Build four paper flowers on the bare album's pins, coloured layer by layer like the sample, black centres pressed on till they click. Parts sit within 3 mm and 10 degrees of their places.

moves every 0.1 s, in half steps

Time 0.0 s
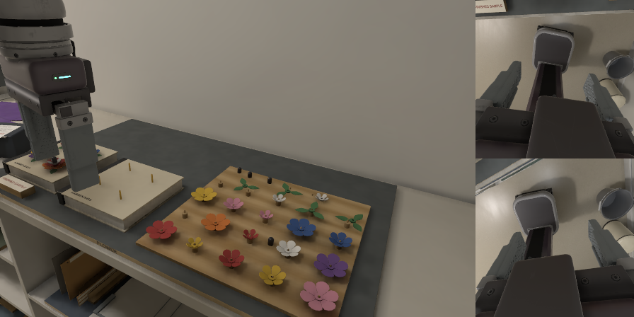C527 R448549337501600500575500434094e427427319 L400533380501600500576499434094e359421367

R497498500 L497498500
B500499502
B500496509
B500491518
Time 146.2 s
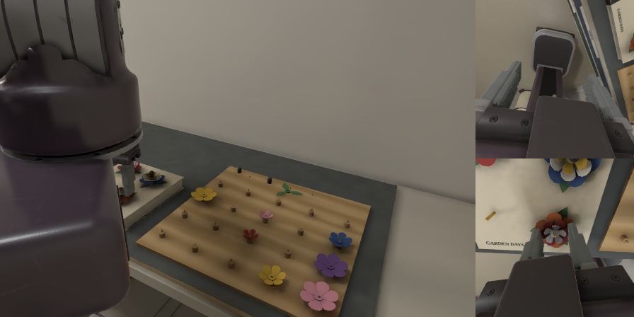C527 R434601407500600500597500477038e440477388 L380551373501600500592499539094e375439331

R506466501500500500481
R523458513500504500500
R543460530500508500500
R566474545500512500500
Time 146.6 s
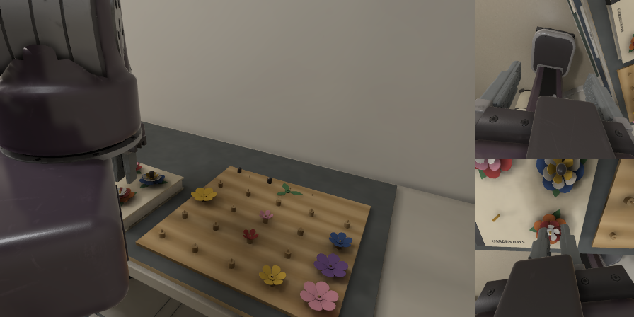C527 R439593410500600500597500475019e444471387 L380551373501600500592499539094e375439331

R580492557500512500500
R587500559500514500500
R588500561500514500500
R587498559500514497500
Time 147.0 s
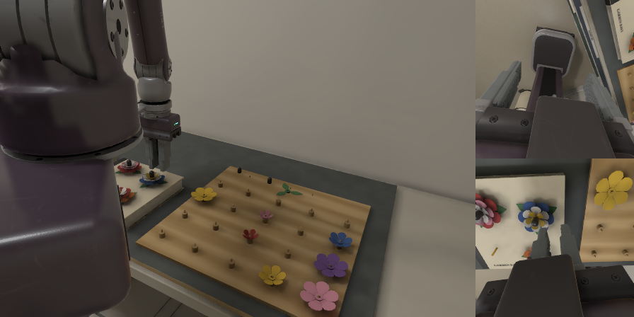C527 R456593423499600500594501465019e457473391 L380552373501600500592499539094e375439331

R587498559500516497500
R585500561502516499500
R585502561502514499500
R587510559502514499500
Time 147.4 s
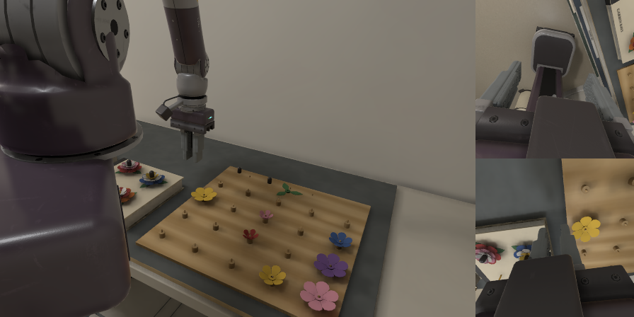C527 R475593436499600499590501455019e469479395 L380551373501600501592499539094e375439331

R587516559502514499500
R584524559500514497500
R583528557500516497500
R573528552502516499500
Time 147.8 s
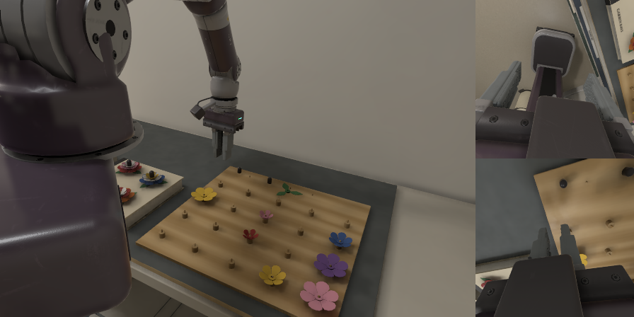C527 R493597449499600499584500446019e479493400 L380551373501600501592499539094e375439331

R564526544502514499500
R547518532503512498500
R532512521503510498500
R516506511
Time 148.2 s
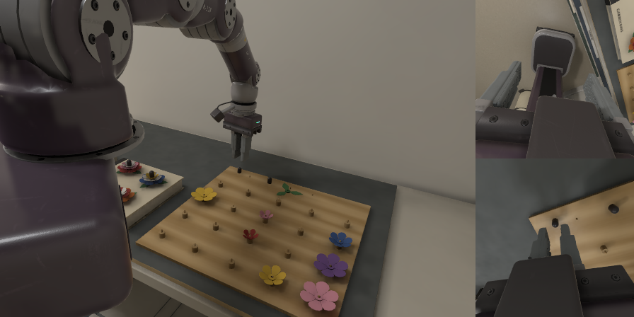C527 R504602456499600499579500439019e484507401 L380551373501600500592499539094e375439331

hold
hold
hold
hold
hold
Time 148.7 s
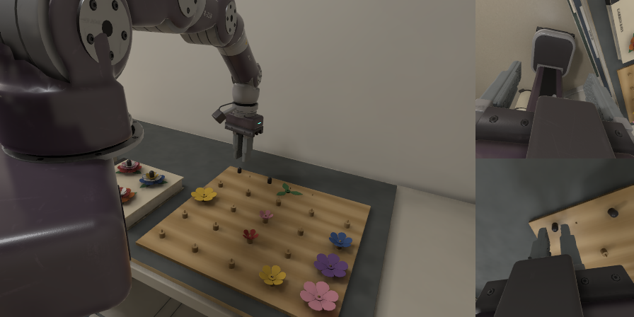C527 R504602457500600500579500438019e484508401 L380551373501600500592499539094e375439331

R499508498
R499518498
R499522498
R499522498
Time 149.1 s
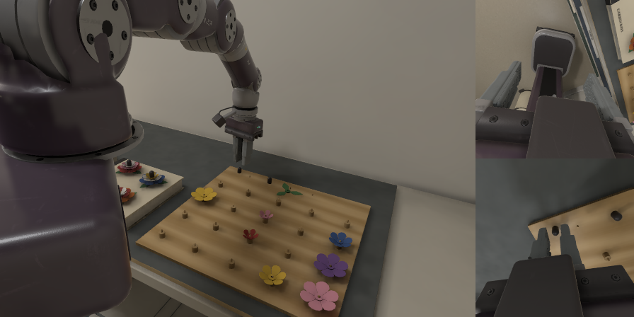C527 R504606457500600500579500438019e484512401 L380551373501600500592499539094e375439331

R498522497
R499516498
R499510498
R499508496
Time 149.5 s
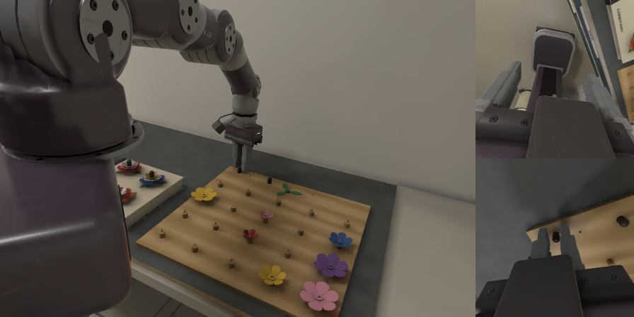C527 R504610457500600500579500438019e484517401 L380551373501600500592499539094e375439331

hold
hold
hold
R499498498500500500481
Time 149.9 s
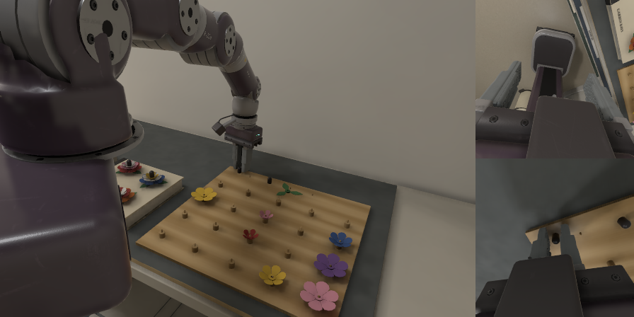C527 R504611457500600500579500438019e484517401 L380551373501600500592499539094e375439331

hold
hold
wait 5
R498496497
hold
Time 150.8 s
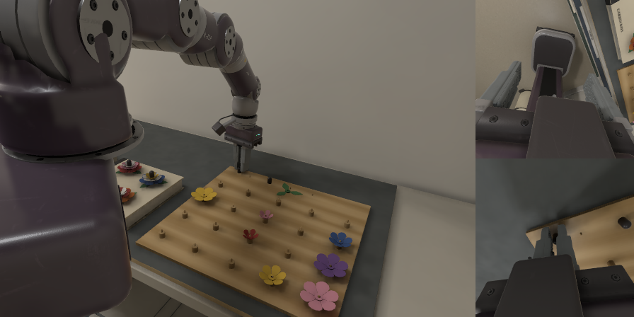C527 R504611457500600500579500438011e484518401 L380551373501600500592499539094e375439331

hold
R499498496
hold
R499494496
R498480497
R498462497
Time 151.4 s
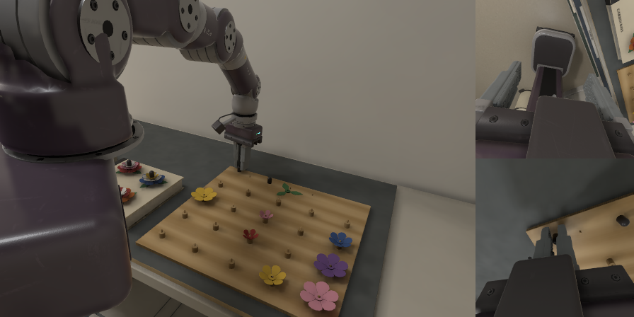C527 R504608457500600500579500438011e484516401 L380551373501600500592499539094e375439331

R496436495
R490420490
R465424474
R436440453
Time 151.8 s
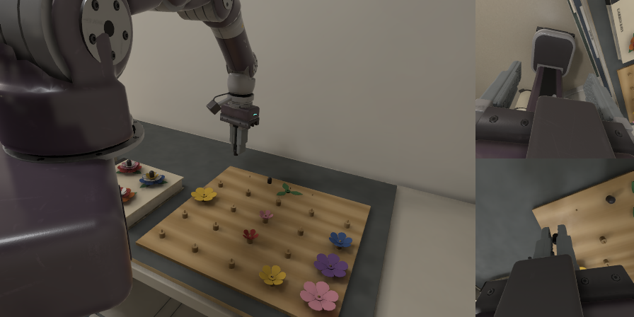C527 R499594454500600501579500438011e483499400 L380551373501600500592499539094e375439331

R417464438
R407484433
R403494431e451440490 Le501500502
R403496431
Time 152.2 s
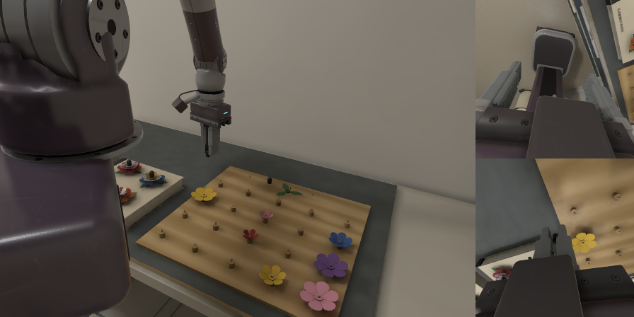C527 R480591441500600501579500438011e473482397 L380551373501600500592499539094e375439331

R406498431
R405498430
R405498430
R405498430
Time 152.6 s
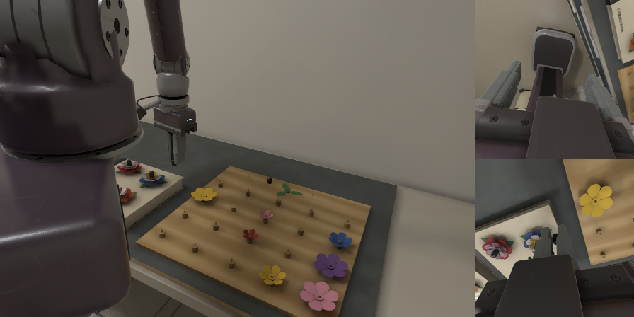C527 R461591427500600501579500438011e461473393 L380551373501600500592499539094e375439331

R406502431
R407506433
R414510438
R424512445
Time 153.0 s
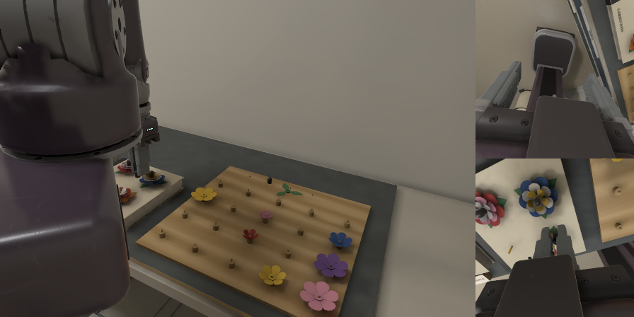C527 R443593413500600500579500438011e448470390 L380551373501600500592499539094e375439331

R441512457
R460508471500500500500
R479504483
hold
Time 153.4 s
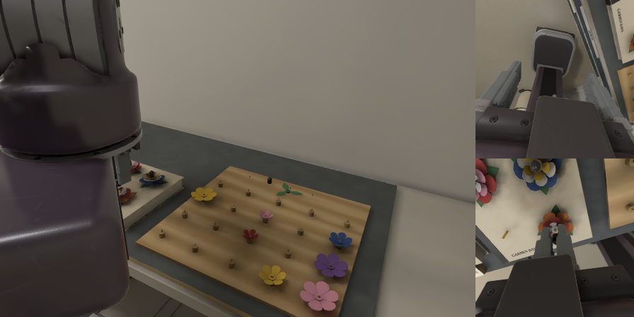C527 R436595408500600500579500438011e441471388 L380551373501600500592499539094e375439331

hold
R499498498
R499500498
R499504498
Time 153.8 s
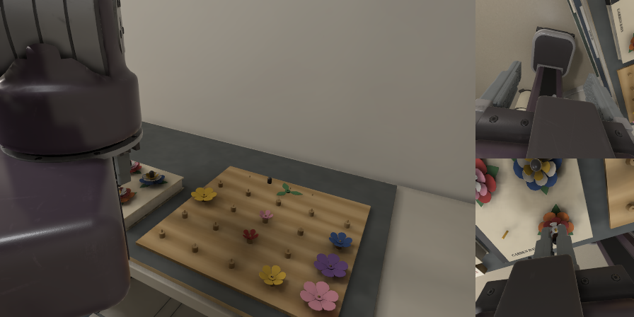C527 R436595408500600500579500438011e441471388 L380551373501600500592499539094e375439331

R499508498
R499508498
R499508498
R500508497
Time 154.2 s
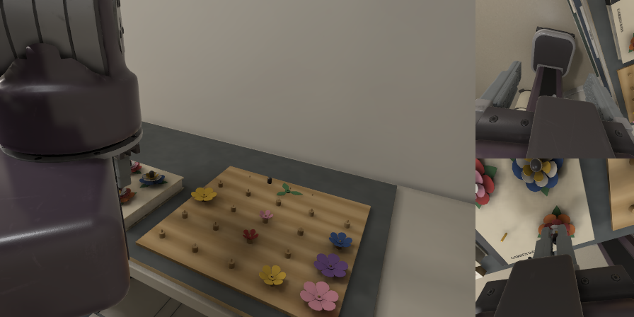C527 R435597409500600500579500438011e441473389 L380551373501600500592499539094e375439331

R500508497
R500508497
R499510498
R499510498
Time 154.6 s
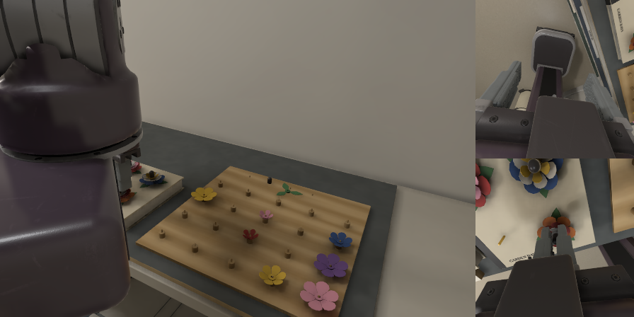C527 R436599409500600500579500438011e441475390 L380551373501600500592499539094e375439331

hold
hold
R499506498
R499514498
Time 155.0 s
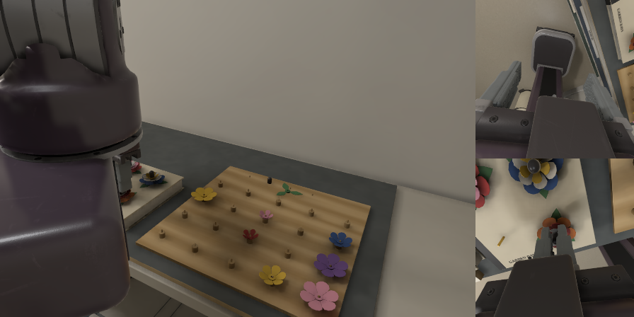C527 R436600409500600500579500438011e441475390 L380551373501600500592499539094e375439331

R499518498
R499524498
hold
hold
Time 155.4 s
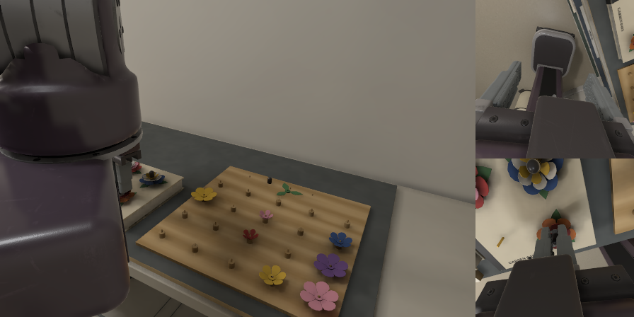C527 R436600409500600500579500438011e441476390 L380551373501600501592499539094e375439332

R499512498
R499504498
R499500498
R499498498
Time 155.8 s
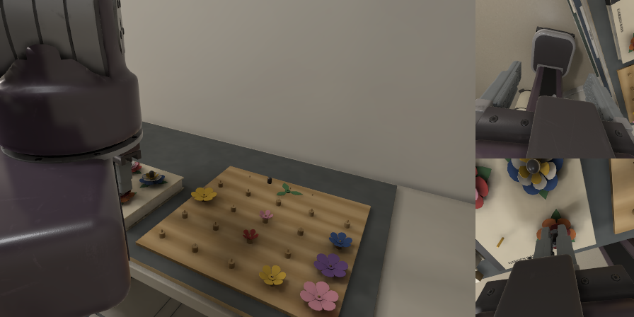C527 R436600408500600500579500438011e441476390 L380552373501600500592499539094e375439331

R499496498
hold
hold
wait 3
R499494498500500500510
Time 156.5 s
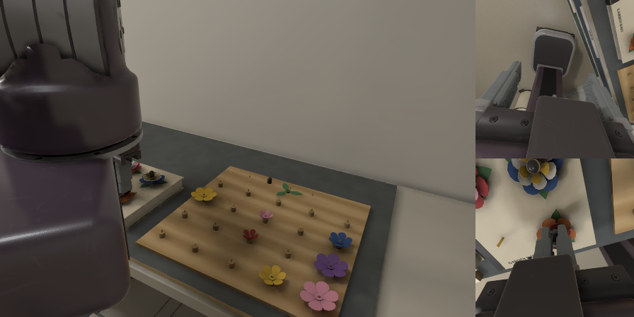C527 R436600408500600500579500438011e441476390 L380551373501600500592499539094e375439331

R499494498500500500509
R498496497
hold
hold
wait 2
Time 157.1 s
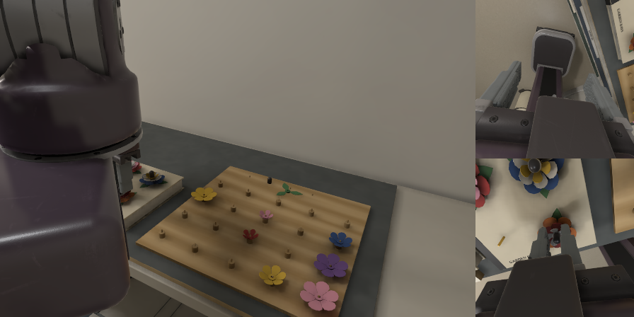C527 R435600409500600500579500438020e441476390 L380551373501600500592499539094e375439331

hold
R500500497
hold
R502498499
hold
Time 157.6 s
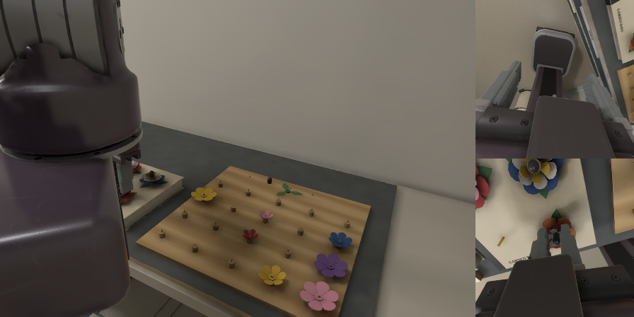C527 R436600409500600500579500438020e441476390 L380551373501600500592499539094e375439331

R500498497
R500496497
R502482499
R508466501500500500540
R535462506500498500540
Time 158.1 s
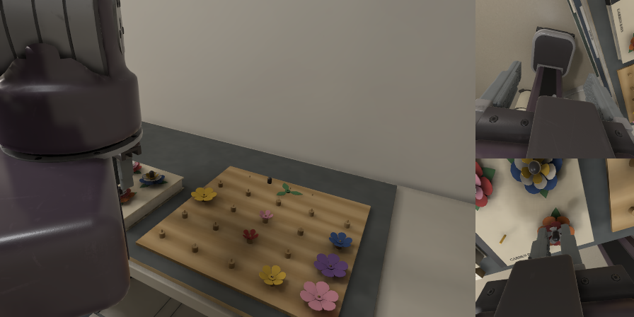C527 R436597409500600500579500438020e442473389 L380551373501600500592499539094e375439331

R565468513500498500540
R592482517500496500540
R603494519500494500540
R608500522500492500540
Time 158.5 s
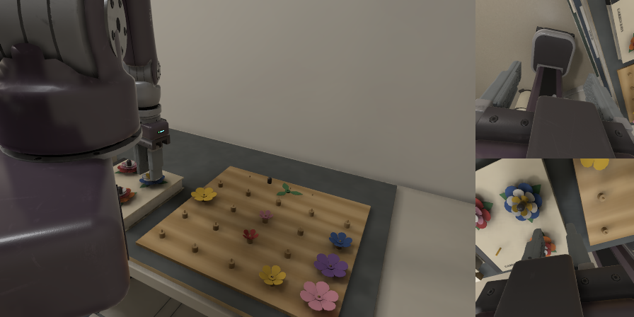C527 R454592412499600500581501441050e455469389 L380551373501600500592499539094e375439331

R608500522499492498514
R610498521500492497500
R610498521502492499500
R609500519502492499500
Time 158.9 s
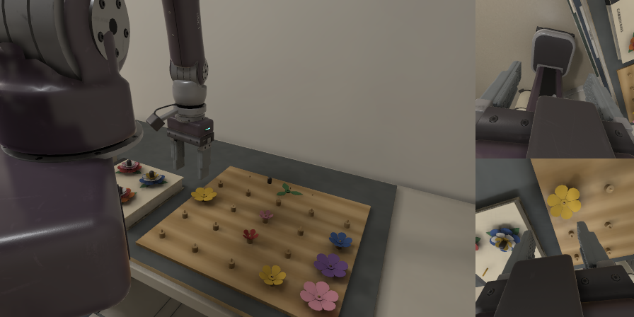C527 R476593417499600500584501446064e471471390 L380551373501600500592499539094e375439331

R610500521500492497500
R608500522500492497500
R611500523502492499500
R610506521502492499500
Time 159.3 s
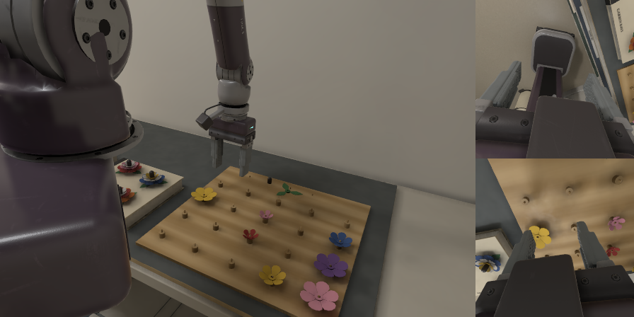C527 R499593422499600500587501451064e485476389 L380551373501600500592499539094e375439331

R609514519500494497500
R607524521500494497500
R604528520502492499500
R596528519502492499500
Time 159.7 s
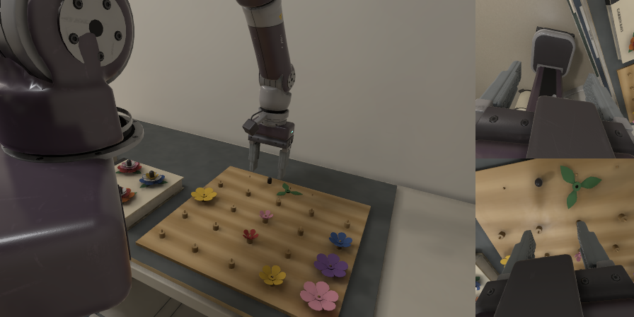C527 R522597427499600500589501455064e498487389 L380551373501600500592499539094e375439331

R583526516500492497500
R564522511500494497500
R543514507502496499500
R522506503
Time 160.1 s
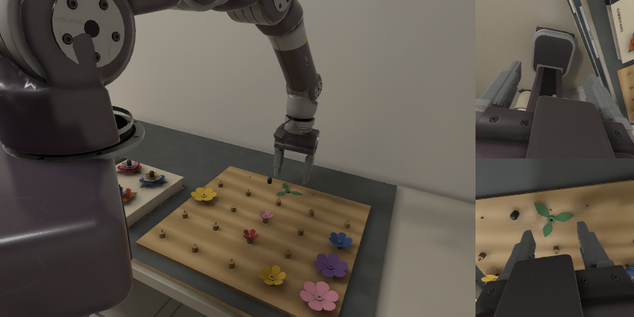C527 R536602430499600499591501459064e505499388 L380551373501600500592499539094e375439331

hold
hold
hold
hold
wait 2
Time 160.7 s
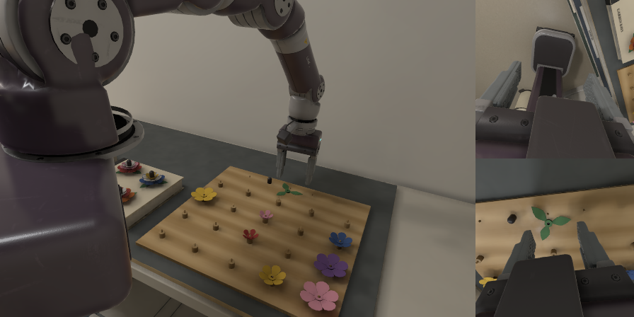C527 R537602430499600500591500460064e505500388 L380551373501600500592499539094e375439331

R499496498
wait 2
R499498498
hold
R499504498
R498516497
R499526496
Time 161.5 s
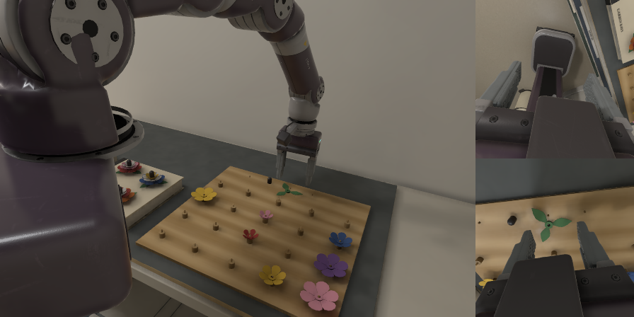C527 R537604431500600500591500460064e505501389 L380551373501600500592499539094e375439331

R499530496
R500528497
R498524497
R498518497
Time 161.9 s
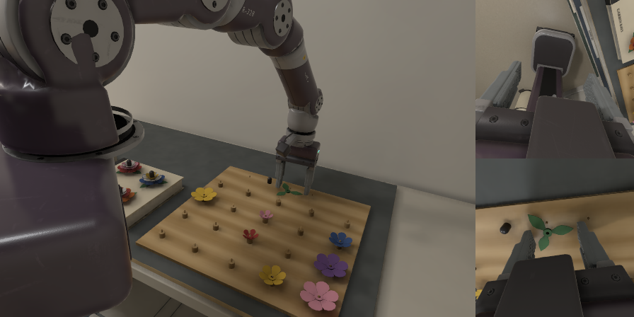C527 R537610430499600500591501460064e505507389 L380551373501600500592499539094e375439331

R498512497
R499506498
hold
hold
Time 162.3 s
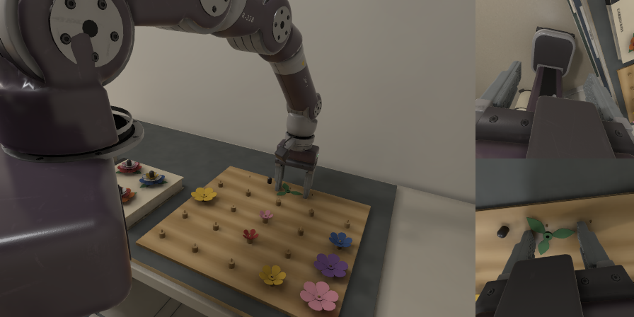C527 R537612430500600500591500459064e505509389 L380551373501600500592499539094e375439331

hold
R500498497500500500495
hold
hold
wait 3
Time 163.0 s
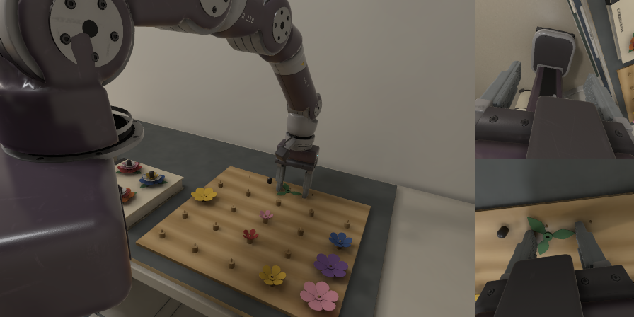C527 R537612430500600500591500459058e505509389 L380551373501600500592499539094e375439331

R499498498500500500497
hold
hold
R498498497502500499496
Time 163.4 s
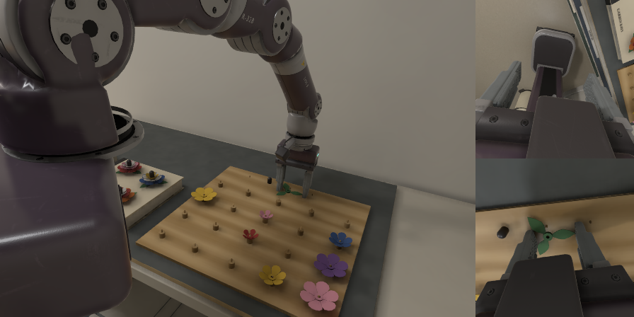C527 R537612430500600500591500459057e505509389 L380551373501600500592499539094e375439331

R498498497502500499509
hold
hold
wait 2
R499482498
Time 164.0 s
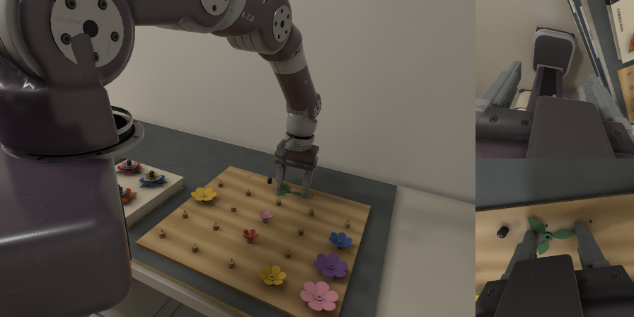C527 R537612430500600500591500459058e505509389 L380551373501600500592499539094e375439331

R499462498
R496436498
R489422496498498501500
R458422495498494501500
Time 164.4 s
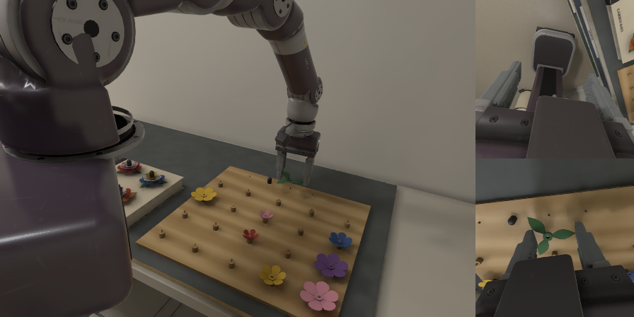C527 R536601430500600500592500460058e504498388 L380551373501600500592499539094e375439331

R422440494498490501500
R398464493500486500500
R388484493498482501500
R384494491498480501500
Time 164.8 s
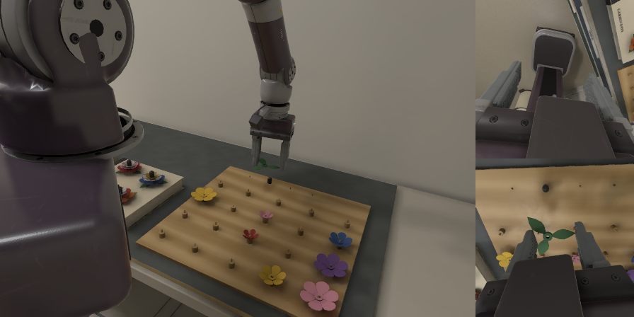C527 R518593429501600500595499469058e494484390 L380552373501600500592499539094e375439331

R385498493498478501500
R385498493501478502500
R384498491501480502500
R384498491500480503500
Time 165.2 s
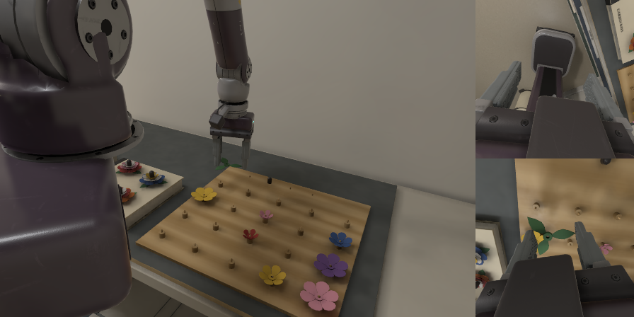C527 R494593428501600500599499483058e481478392 L380551373501600500592499539094e375439331

R384498491498480501500
R384498491498478501500
R385498493501478502500
R385500493501480502500
